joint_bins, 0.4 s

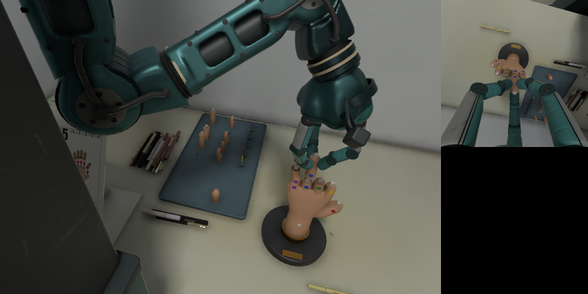R joints 57 -6 123 -30 -87 -137, 195 -284 237, 0 -3 -100, 28 96 -3, 10, tips 0 -13 151, 11 6 152, -12 7 152. Torso joints 837. Base. Camera -163 -214 553, 72 19 -67, 28 -96 3

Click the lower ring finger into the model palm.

128 126 122 128 135 132 23 128 128 128 128 128 128 128 128 128 128 128 128 128
